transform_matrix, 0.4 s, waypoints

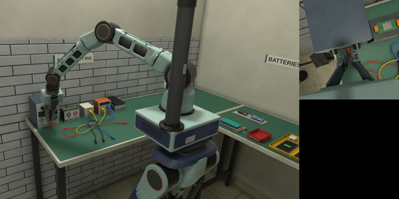R 645 323 62, 36 0 -93, 0 -100 0, 9. Base. Camera -620 714 657, 71 -61 -34, -63 -77 8
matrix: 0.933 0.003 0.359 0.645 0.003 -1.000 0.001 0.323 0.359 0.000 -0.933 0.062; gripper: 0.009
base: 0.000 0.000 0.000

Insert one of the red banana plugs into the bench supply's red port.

matrix: 0.935 0.000 0.356 0.644 0.001 -1.000 -0.001 0.324 0.356 0.002 -0.935 0.062; gripper: 0.020
